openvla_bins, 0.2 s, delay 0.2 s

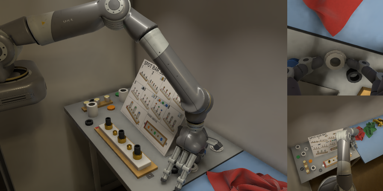R 177 264 932, 2 89 45, -68 34 -65, 53, tips 0 -39 162, 30 125 157, 0 37 164, -30 124 158. Camera 664, -2 -90 -45

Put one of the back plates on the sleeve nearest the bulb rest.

128 128 128 128 128 128 70 128 124 129 128 123 132 128 129 126 128 124 131
